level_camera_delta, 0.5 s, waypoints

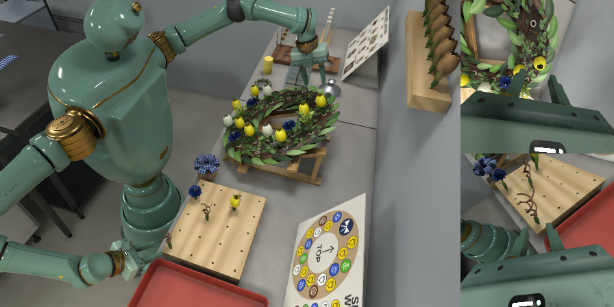R -248 915 417, 62 58 53, 65 0 -76, 35. L 282 626 894, 33 94 -10, 89 -35 -31, 47. Base. Camera 971, -1 75 67, 100 1 0

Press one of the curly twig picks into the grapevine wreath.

R504502504500500500500 L500500500 B500500500
